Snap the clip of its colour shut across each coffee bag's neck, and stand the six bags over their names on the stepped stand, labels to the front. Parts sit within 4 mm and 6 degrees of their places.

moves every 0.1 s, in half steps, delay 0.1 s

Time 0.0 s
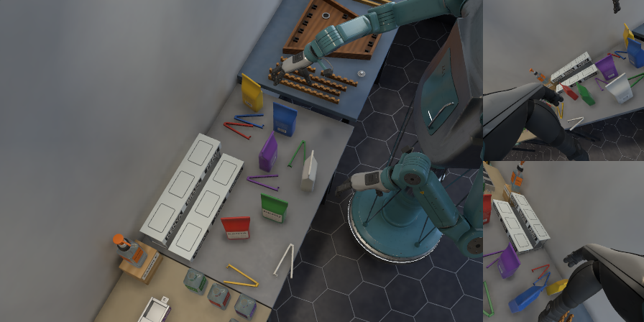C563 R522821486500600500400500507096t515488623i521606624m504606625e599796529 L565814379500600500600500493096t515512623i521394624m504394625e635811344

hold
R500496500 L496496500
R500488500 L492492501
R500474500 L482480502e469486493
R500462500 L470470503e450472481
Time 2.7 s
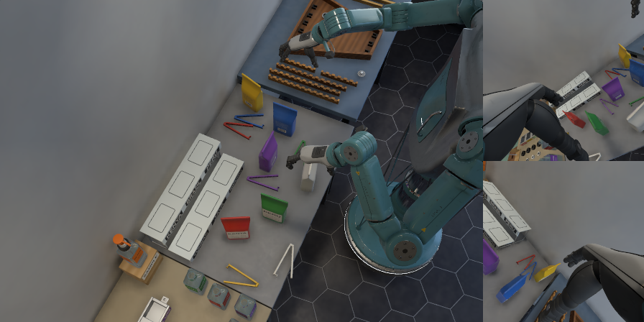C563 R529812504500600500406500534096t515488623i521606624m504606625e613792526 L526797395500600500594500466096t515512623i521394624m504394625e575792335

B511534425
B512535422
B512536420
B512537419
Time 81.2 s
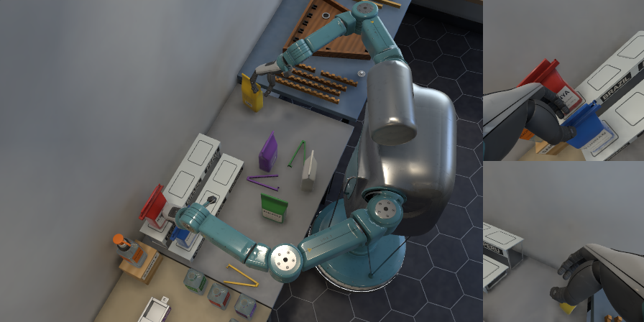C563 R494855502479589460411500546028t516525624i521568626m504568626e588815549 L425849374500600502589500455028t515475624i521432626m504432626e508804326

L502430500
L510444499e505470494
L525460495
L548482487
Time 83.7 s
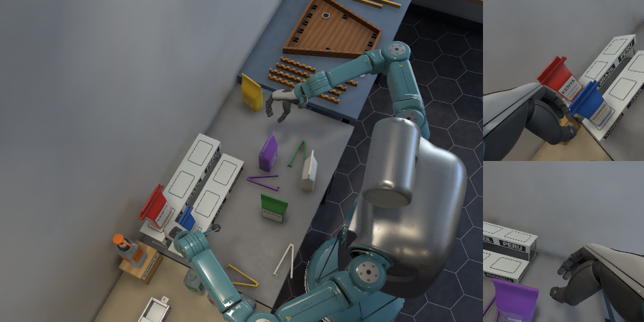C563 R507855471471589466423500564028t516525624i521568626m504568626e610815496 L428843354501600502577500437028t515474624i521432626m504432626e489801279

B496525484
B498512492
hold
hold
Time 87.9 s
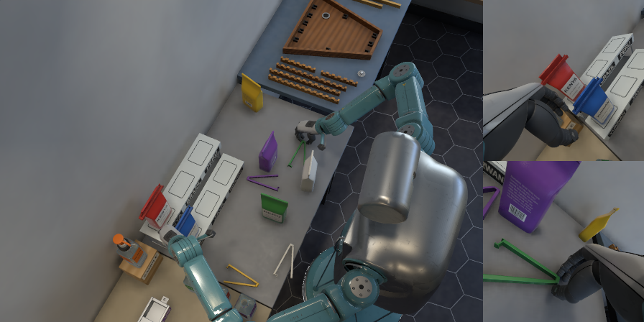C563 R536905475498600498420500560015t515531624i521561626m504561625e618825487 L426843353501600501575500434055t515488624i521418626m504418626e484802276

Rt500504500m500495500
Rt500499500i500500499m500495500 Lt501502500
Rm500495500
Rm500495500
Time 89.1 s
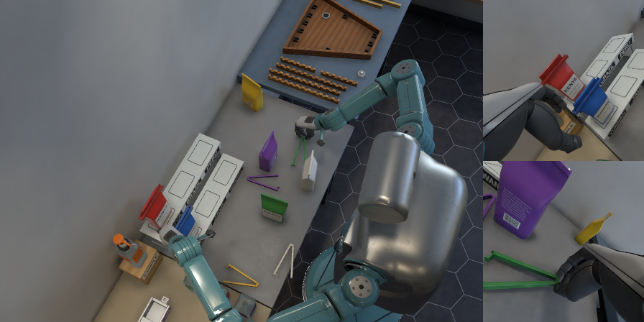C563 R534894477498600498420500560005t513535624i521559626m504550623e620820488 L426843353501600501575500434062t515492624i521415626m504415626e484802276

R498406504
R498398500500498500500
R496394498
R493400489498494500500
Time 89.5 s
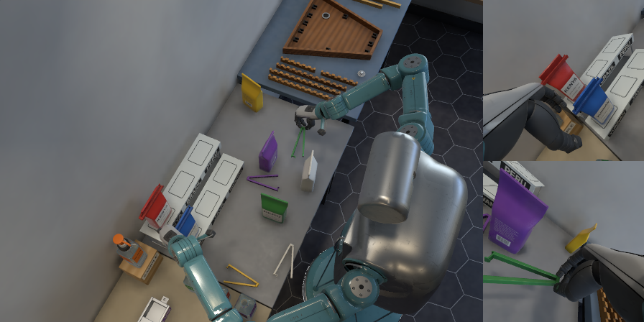C563 R534876478498600498420500560005t513535624i521559626m504550623e624814488 L426843353501600501575500434062t515492624i521415626m504415626e484802276

R486412480498488500500
R477428471498482502500
R469444465498476502500
R464460456498472502500e465496506 L508500503500504500500
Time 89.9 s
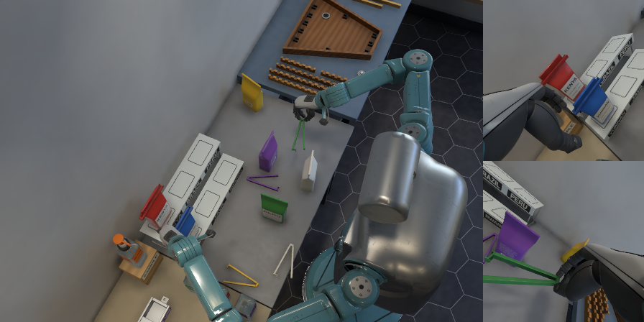C563 R531859473498600496414500552005t513535624i521559626m504550623e621811489 L426843353501600501575500434062t515492624i521415626m504415626e484802276

R459470450498470500500t505513496i499486495 L517500508500506500500
R454480443496466500500 L533500515500512500500
R450490439496462502500 L548500523500520500500
R450496439496460502500 L567500531500528500500
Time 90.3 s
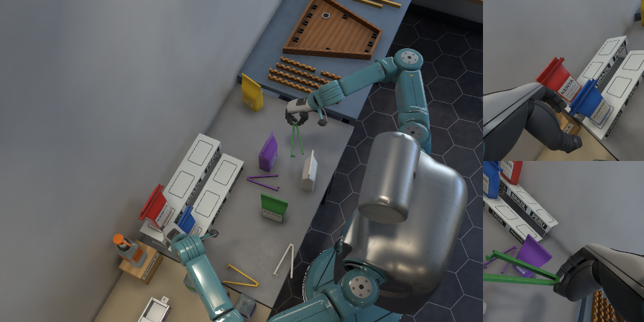C563 R522853462499600494405501531005t514535624i521559626m504550623e610812490 L431843355501600501571500430062t515492624i521415626m504415626e485802275

R450498439496460502500 L583500537500534500500
R448500436496460502500 L592500540500536500500
R448500436496462500500 L594500542500538500500
R448500436496462500500 L594500544500538498500e497494506
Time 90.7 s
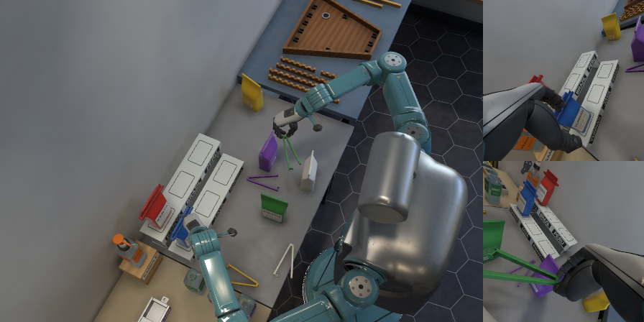C563 R510853447501600491400501499005t514535624i521559626m504550623e596815489 L450843364500600501549501413062t515492624i521415626m504415626e485803274

R448500436496460500500 L594502544500538498500
R450500437496460500500e430504481 L594500544500538500500
R450500437496462500500e428502477 L594500542500540500500
R448500436496462500500 L596500542500540500500
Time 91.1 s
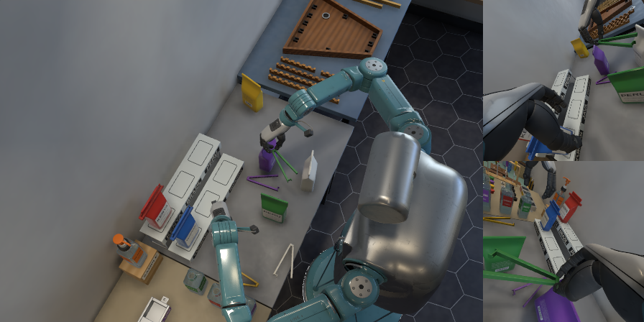C563 R501853436504599489403501474005t514535624i521559626m504550623e581817485 L468843372500600500527500404062t515492624i521415626m504415626e484802277

R448500436496460500500 L596502544500538500500
R448500436496460500500 L596504544500538500500
R450500439498462498500 L594506542500538498500
R452502441498464498500 L594510542500538498500
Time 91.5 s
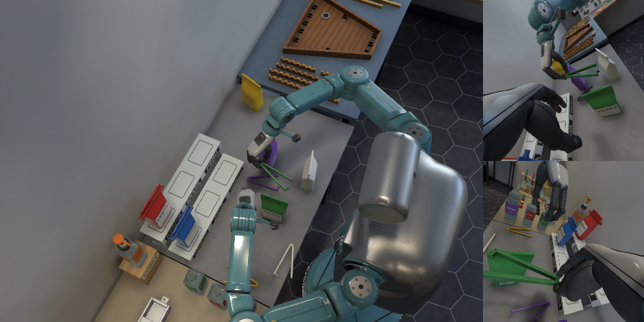C563 R490853422508599488415501448005t514535624i521559626m504550623e565818476 L488844381500600500499500400062t515492624i521415626m504415626e481802286

R457504445498468500500 L592512542500538500500e486500559
R465506454498472500500 L588518541500536500500e488502561
R470508463498478500500 L582524539500532500500e490508559
R477510471498482500500 L565530529500526500500
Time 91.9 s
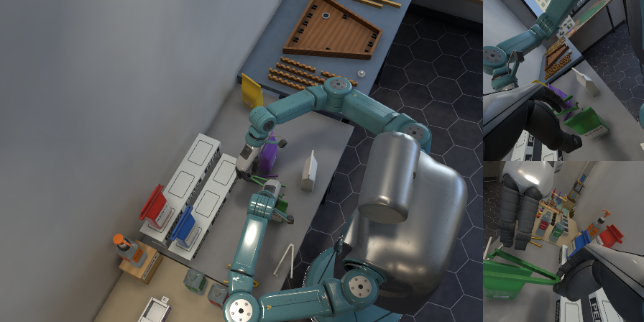C563 R482854412512599490428502430005t514535624i521559626m504550623e554819466 L506847389500600500473500404062t515492624i521415626m504415626e478803299

R484514480500488500500 L544532519500518500500
R491514489500494500500i500485494 L523530510500510498500
R496514496 L510522505
R498508500 L500514500
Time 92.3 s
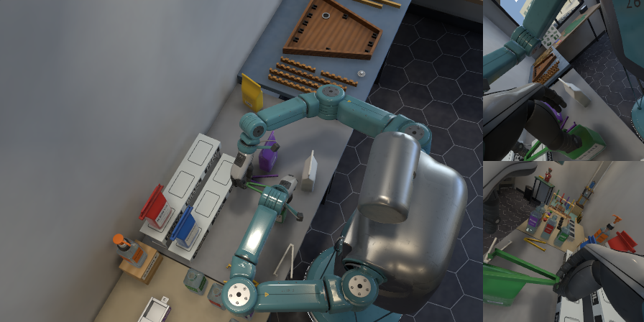C563 R479857408513599490434501425005t514535624i522559626m504550623e551820462 L515853393500600500462500407062t515492624i521415626m504415626e478807304

hold
L500500500
hold
hold
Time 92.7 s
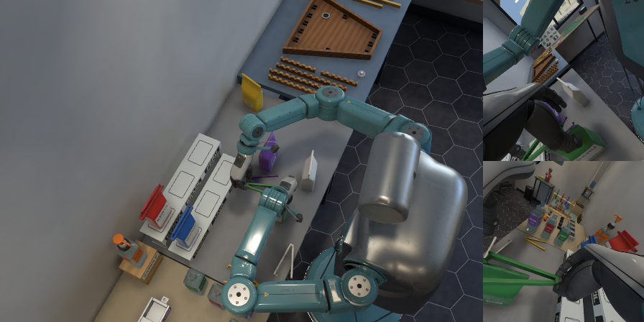C563 R479857408513599490434501425005t514535624i523559626m504550623e551820462 L515854393500600500462500407062t515492624i521415626m504415626e478807304

hold
Rt505513496
R500502500500504500500
R500504500500508500500
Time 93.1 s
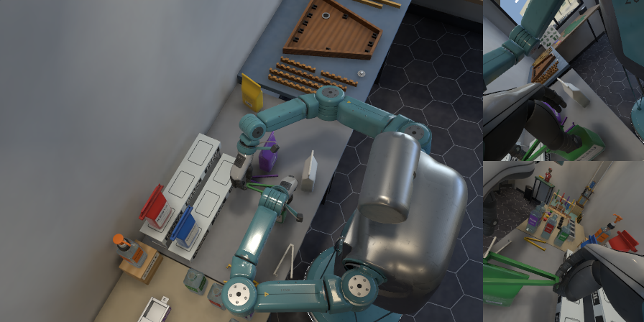C563 R479857408513599490433501426005t515534624i523559626m504550623e551820462 L515854393500600500462500407062t515492624i521415626m504415626e478807304

R500504502500510502500
R500506502500514502500
R500508502502516502500
R500508502502516502500
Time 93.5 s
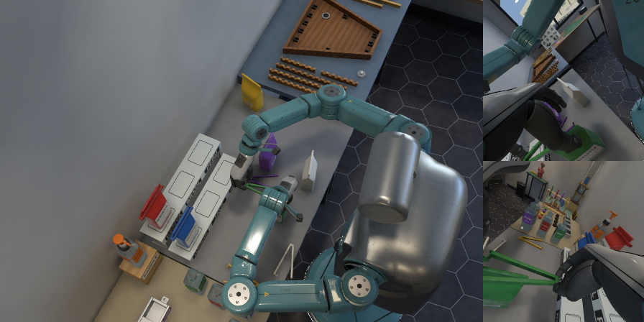C563 R479859408511599489426501432005t515534624i523559626m504550623e553821464 L515854393500600500462500407062t515492624i521415626m504415626e478807304

R500508502500512502500
R500512502500508502500t506513496i497485494
R500518500500506502500e506502505
R500526500
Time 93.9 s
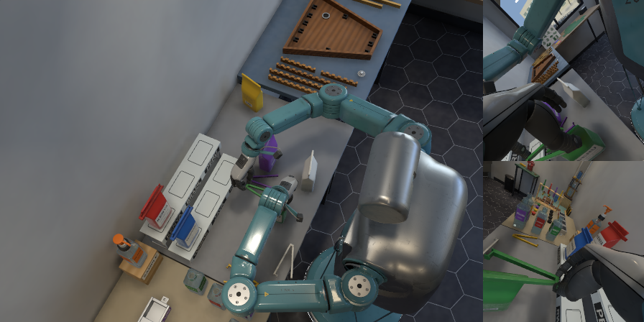C563 R479861409509599489422500438006t516534624i520559626m504550623e554822466 L514854393500600500462500407062t515492624i521415626m504415626e478807304

R500532500
R502532500
R506524497t502514496i500485495 L500502500
R513514493500496500500 L500506500
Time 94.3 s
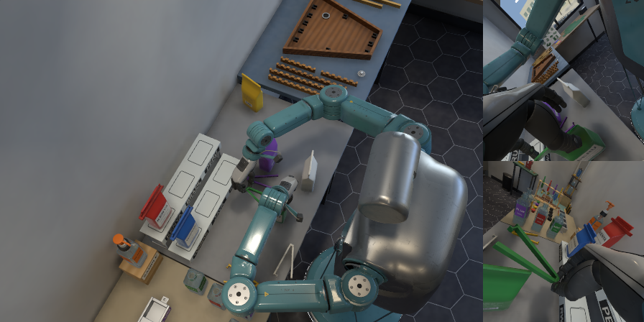C563 R479867409508599488422499438006t518533624i520559626m504550623e555825466 L514854393500600500462500407062t515492624i521415626m504415626e478807304

R519506488500494500500 L498512500500500502500
R523502488500494500500 L498522500
R526502487500494500500 L498532500
R526502487500494500500t501514496i500485494 L500536500
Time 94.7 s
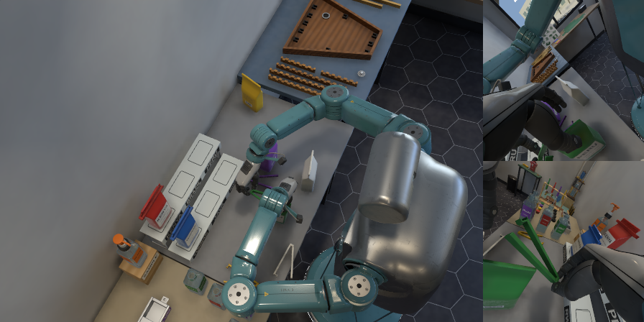C563 R484868406509599489424499435006t517533625i520559626m504550623e557826467 L514858393500600500462499407062t515492624i521415626m504415626e478809304

R523500488500494500500 L498538500
R517500492 L500538500
R513500493500498500500 L500536500
L500528500
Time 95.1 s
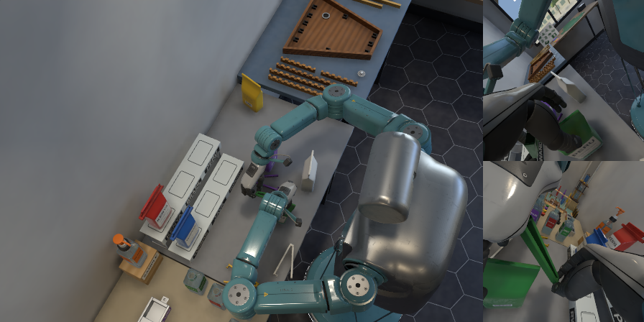C563 R487868404509599489426499433006t516533625i521558626m504550623e558826468 L514866393500600500462500407062t515492624i521415626m504415626e478814304

L500518500
L500508500
hold
L500500500
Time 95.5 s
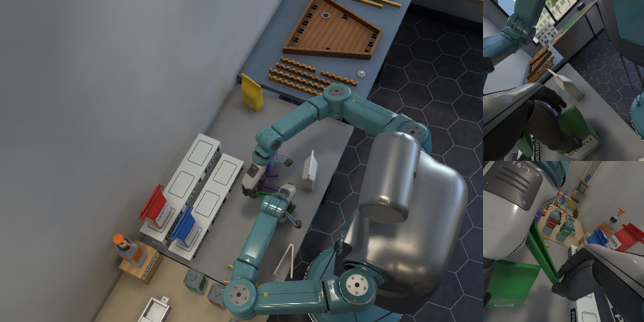C563 R488868404509599489426499432006t516533625i521558626m504550623e558826468 L514869393499600500462499407062t515492624i521415626m504415626e478815304

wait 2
R498500500 L500494500
R494500503 L500488500
R489500507t502515495 L500478500
R483500508 L500470500
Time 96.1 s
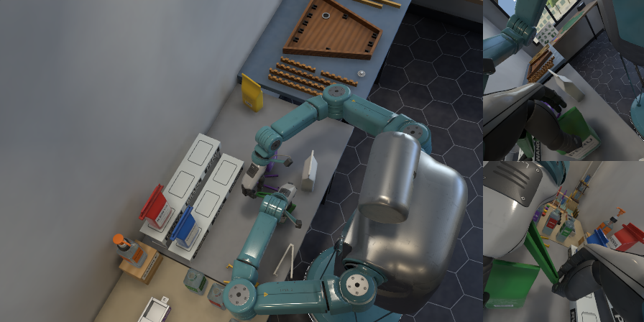C563 R487868404509599489426499432006t516533625i521558626m504550623e558826468 L514867393500600500462500407062t515492624i521415626m504415626e478814304

R481500510 L500464500e496474500
R479500512 L500462500e496472498
R479500512 L500462500
R479500510 L500464500
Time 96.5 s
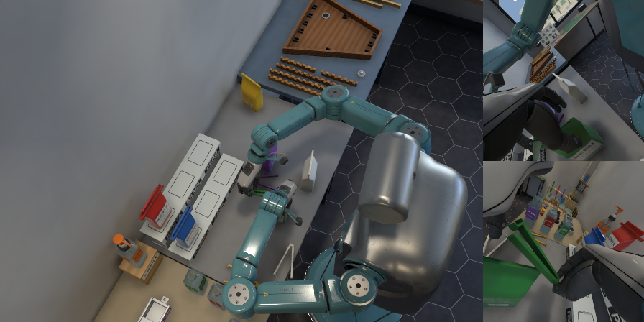C563 R483868407509599489426499432006t514533624i521558626m504550623e556826466 L514860393499600500463500407062t515492624i521415626m504415626e478809304

R481498510 L500474500
R483494510 L500484500
R489486507 L500492500
R494480501
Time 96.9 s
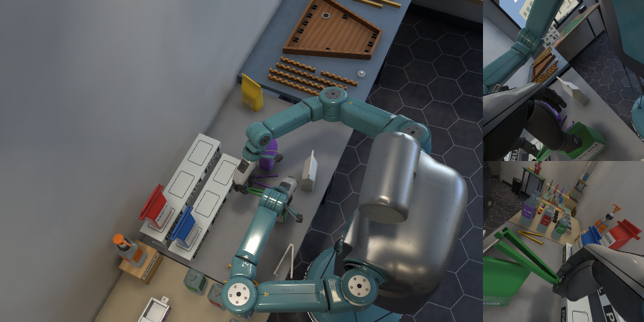C563 R479867409509599489426499432006t514534624i521558626m504550623e554825464 L514855393499600500462499407062t515492624i521415626m504415626e478807304

R498478500
R500480500
R500484502
R500488502
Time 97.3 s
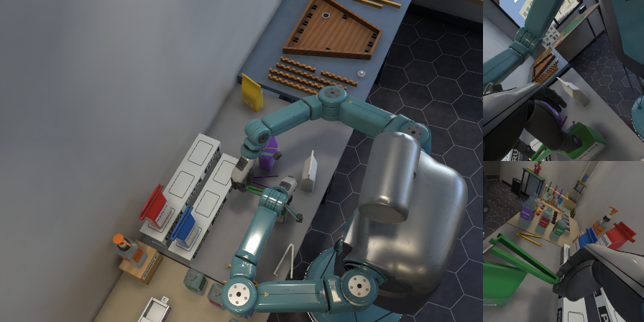C563 R479863409509599489426499432006t514534624i521558626m504550623e554823465 L514854393499600500462499407062t515492624i521415626m504415626e478807304

R500494500
hold
hold
R496494504
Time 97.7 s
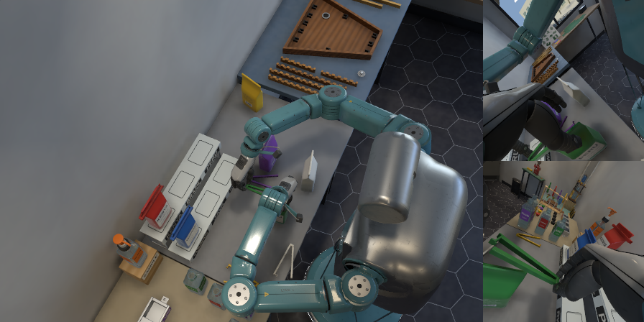C563 R479862409509599489426499432006t514534624i521558626m504550623e554823465 L514855393499600500462499407062t515492624i521415626m504415626e478807304

R491488509
R482476520e490478497
R475466530
R469454543
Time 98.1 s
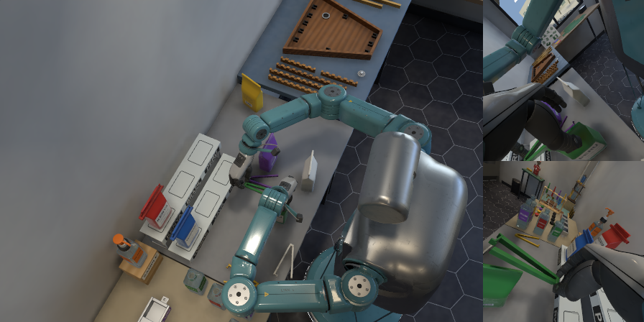C563 R476858412509599489426499432006t514534624i521558626m504550623e552819464 L514854393499600500462499407062t515492624i521415626m504415626e478807304

R470448553500498500500
R482448562502498500500
R499456566504496502500
R525468569506496505500
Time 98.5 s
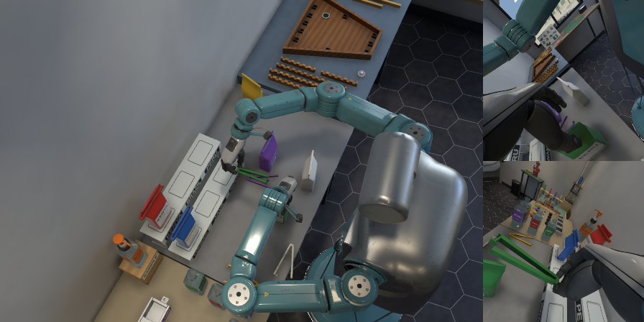C563 R471848423509599490427500432006t514534624i521558626m504550623e551814464 L514855393499600500462499407062t515492624i521415626m504415626e478807304

R547478571506494505500
R565488573506492505500
R577496572506492505500e576502562
R583500573508492505500e586504559
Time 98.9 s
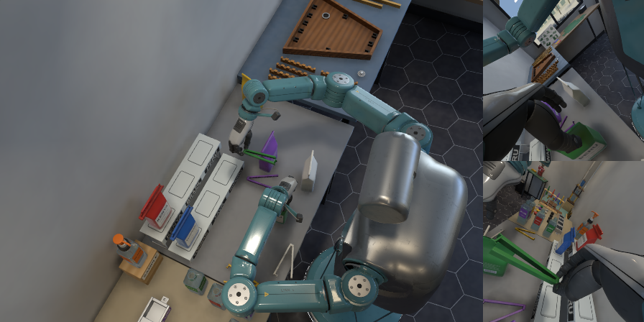C563 R481844438505600494430499428006t514534624i521558626m504550623e563814476 L514855393500600500462500407062t515492624i521415626m504415626e478807304

R585500573507492507500e587502553
R585500571505492507500e588502545
R585500571506492505500e589500537
R583500571506492505500e587498529
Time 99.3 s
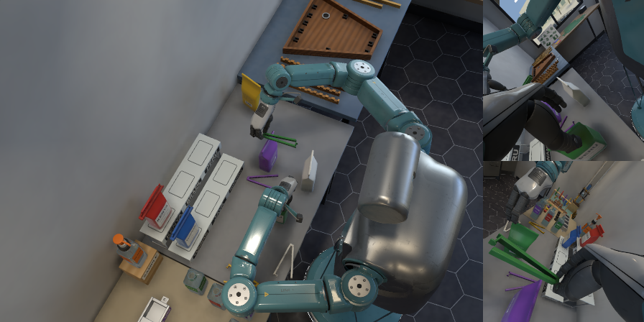C563 R499844453500600499435500424006t514534624i521558626m504550623e582814485 L514855393500600500462500407062t515492624i521415626m504415626e478807304

R583500571506490505500
R585500571506490505500
R583500573505492507500
R581506571505492507500
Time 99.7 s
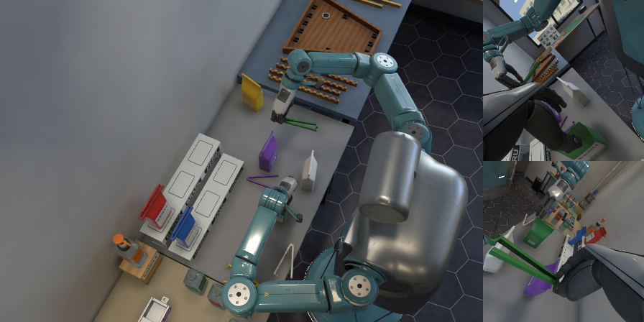C563 R516844468496600503440500420006t514534624i521558626m504550623e601813489 L514855393500600500462500407062t515492624i521415626m504415626e478807304

R578514566506492505500
R565528555504494504500
R550544543504496504500
R535566532
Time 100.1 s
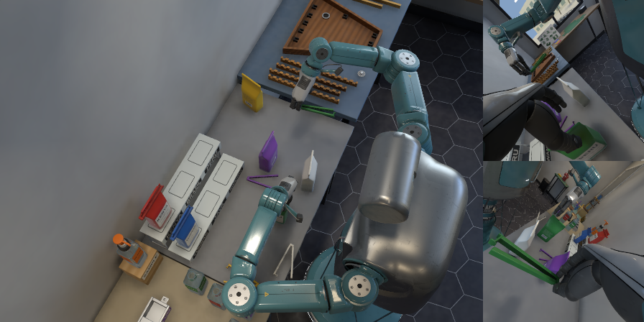C563 R531848481491599506443500418006t514534624i521558626m504550623e616812489 L514855393500600500462500407062t515492624i521415626m504415626e478807304

R524582521502498500500
R513598511t504514496
R504606504
R500610500e494524497
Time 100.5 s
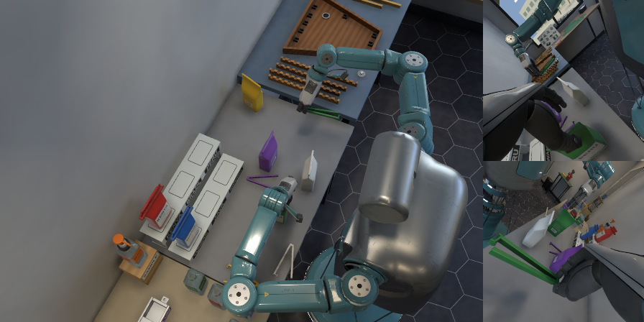C563 R535866485490599507444500417006t514533624i521558626m504550623e619816488 L514855393499600500462499407062t515492624i521415626m504415626e478807304

R500608500e490528497
R500602500e486530497
R502596498e482532496
R500580500
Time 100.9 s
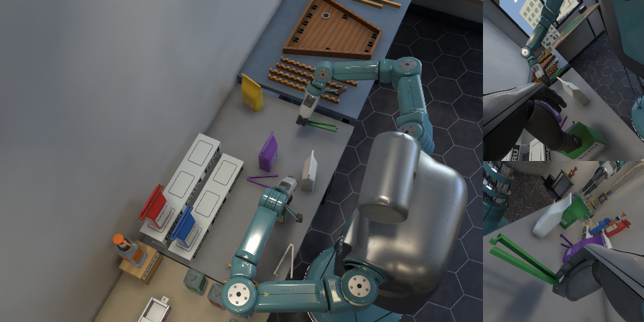C563 R535888485490599507444500417006t514533624i521558626m504550623e616822488 L514855393499600500462499407062t515492624i521415626m504415626e478807304

R500564500
R500548500
R500538500
R500526500
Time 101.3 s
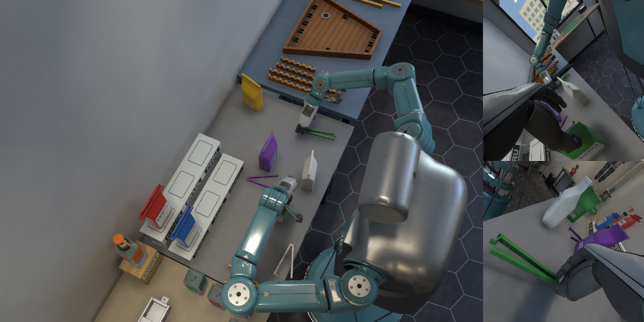C563 R535901485490599507444500417006t514533624i521558626m504550623e614827487 L514854393499600500462499407062t515492624i521415626m504415626e478807304

R500518500
R500508500
hold
hold
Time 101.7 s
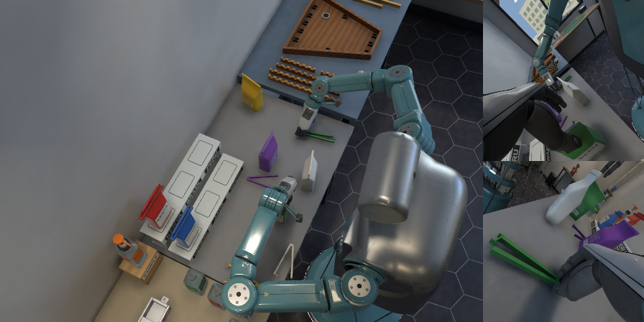C563 R535904485490599507444500417006t514533624i521558626m504550623e613828486 L514855393499600500462499407062t515492624i521415626m504415626e478807304

hold
R500500500500498500500t503511497i500489496
Rt501504499i500496499
Rt500499500i500501500m500501500
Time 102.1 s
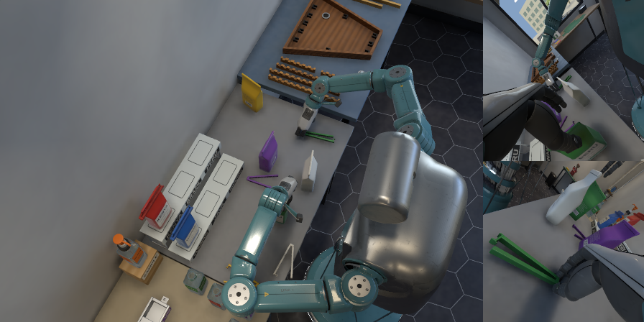C563 R535904485490599507445500416006t514533625i522558626m504550623e613828486 L514855393499600500462499407062t515492624i521415626m504415626e478807304

Rt500499500m500502500
Rt500498500i499502500m500503500
Rt500498500i500502500m500503500
Rt501495500i500506500m500508501
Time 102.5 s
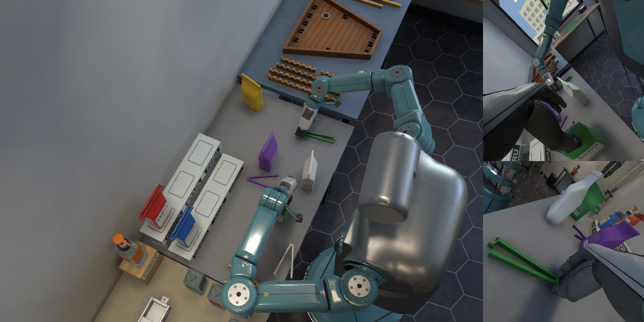C563 R535904485490599507445500416011t514531625i521560626m504552623e613828486 L514855393499600500462499407062t515492624i521415626m504415626e478807304

Rt501494499i500506499m500512501
R500496500t501497500m500511502
R500492500m500507501
R500484502t500501500m500503501
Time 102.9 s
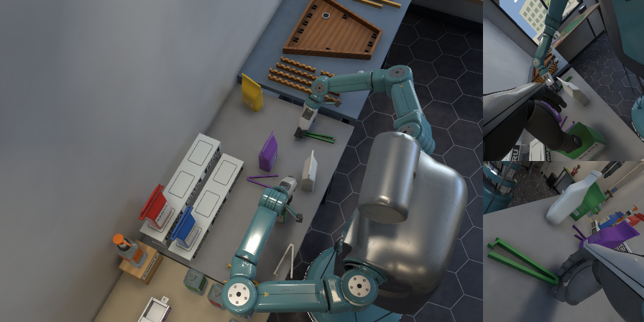C563 R535903485490599507445500416024t515526624i521566625m504564625e613828486 L514855393499600500462499407062t515492624i521415626m504415626e478807304

R502478500m500502500
R502476500
R500478500
R500482500
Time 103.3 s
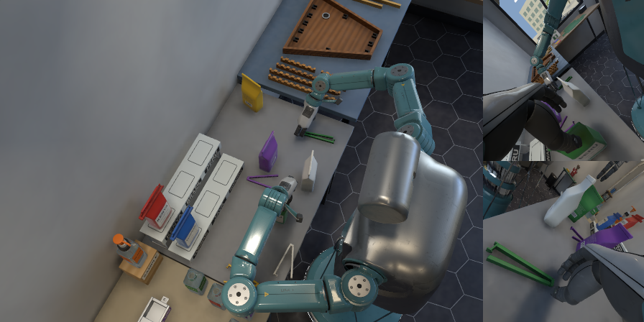C563 R535899485490599507445501416024t515527624i521567625m504566625e615826487 L514855393499600500462499407062t515492624i521415626m504415626e478807304

R500488500
R500494500
hold
hold
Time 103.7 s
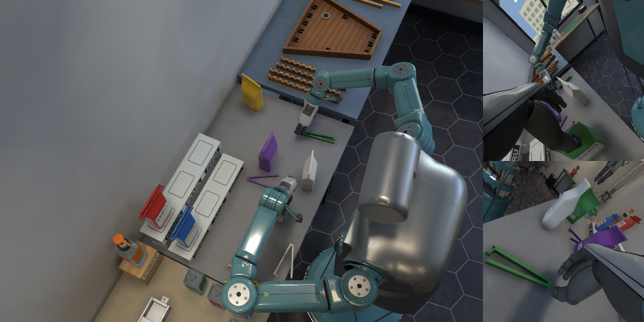C563 R535897485490599507445500416024t515527624i521567625m504566625e615825487 L514855393499600500462499407062t515492624i521415626m504415626e478807304

hold
Rt500496501i500506502m500496498
Rt500484502i499518503m500484486
Rt500471501i496531501m501479470
Rt501467499i495532497m502482458
Rt501474497m502492464
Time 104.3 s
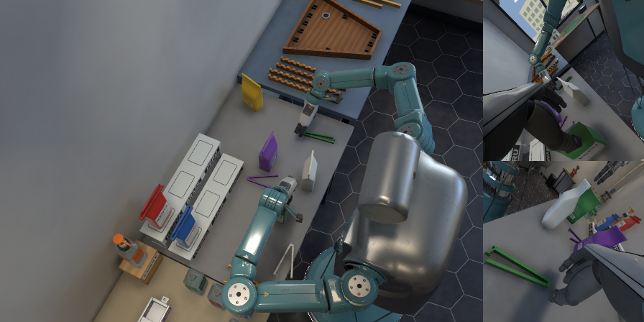C563 R535897485490599507445500416046t515508626i519590628m505548604e615825487 L514855393499600500462499407062t515492624i521415626m504415626e478807304

Rt500485497m501498482
Rm500499494
Rm500500497
Rt500502501i500497501
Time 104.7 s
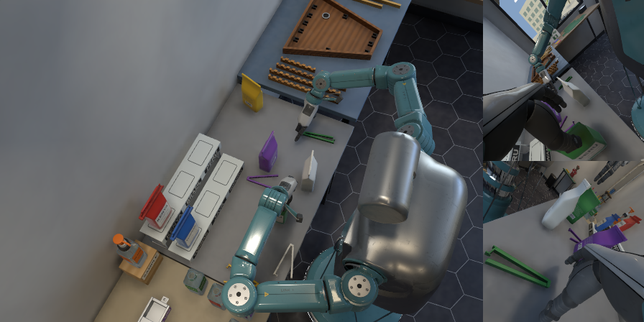C563 R535897485490599507445500416071t515488623i516605624m506543577e615825487 L514855393499600500462499407062t515492624i521415626m504415626e478807304

R502498500500498500500t500504501i499495501
R504498500500494500500
R506498499500486500500t500506501i500495501
R508500497498478498500t500506501i500494500
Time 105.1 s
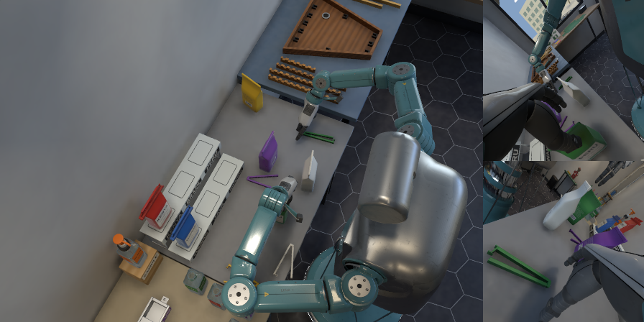C563 R536897485490599507449500414065t515492624i515599625m506543575e615825487 L514855393499600500462499407062t515492624i521415626m504415626e478807304

R513498495498472498500
R517498496498466498500i500496500
R519498494498462498500i500496500
R519498496500460498500i500495500
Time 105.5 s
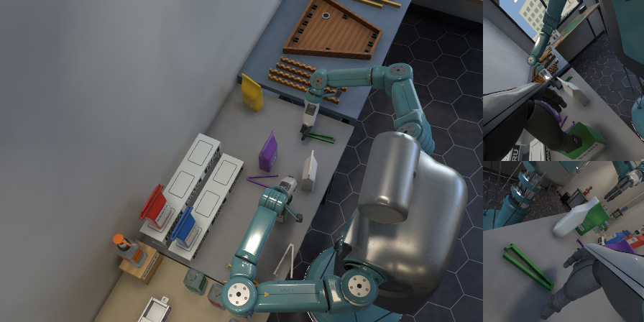C563 R540896483490599503474500403055t516498625i515592626m506543575e612827487 L514855393499600500462499407062t515492624i521415626m504415626e478807304

R517498496500460498500t500500499
R517496494500462496500t500502499i500496500e478498502
R519498494500462496500i500495500e478496502
R519496496500460496500t500503500i500495500
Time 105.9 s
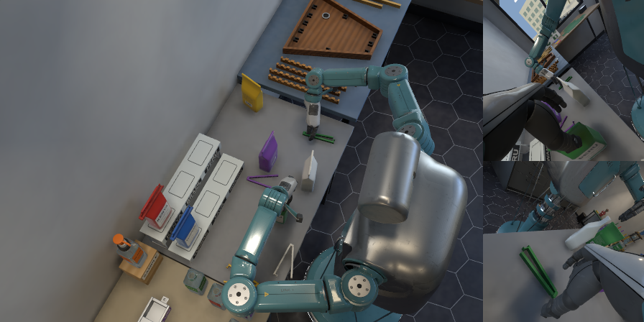C563 R543896482491600501498500400051t516499624i515587625m506543575e608827487 L514855393499600500462499407062t515492624i521415626m504415626e478807304

R519498496500460496500t500505500i500495500
R519498494500462496500i500495500
R517498494500462498500t500504500i500495500
R517496494500460498500t500504500i500495500
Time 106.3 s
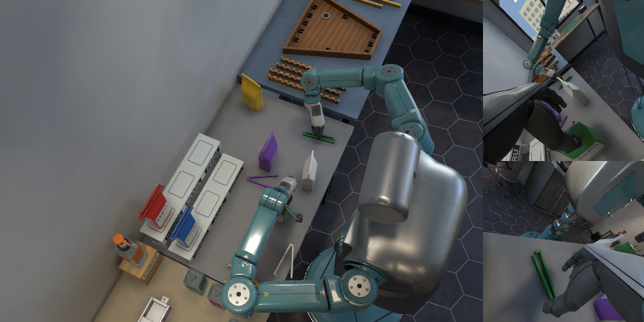C563 R547895481493600499526500404044t516504625i515581625m506543575e604827487 L514855393499600500462499407062t515492624i521415626m504415626e478807304

R519498494500460496500t500504500i500495500
R519498494500460496500t500504500i500495500
R517498494500462498500t500504500i500495500
R517496496502462498500t500504500i500495500
